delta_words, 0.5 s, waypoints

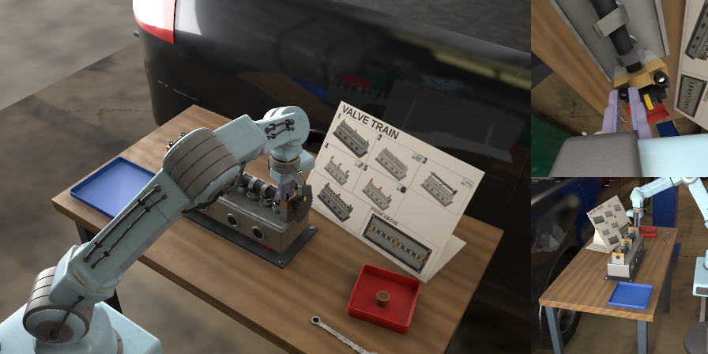R 43 838 938, 1 100 0, 78 -1 63, 12. Base. Camera 1030, 0 64 77, 100 0 0

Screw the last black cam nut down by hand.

R left 2 away 5 cw 60 close 12 B500499500
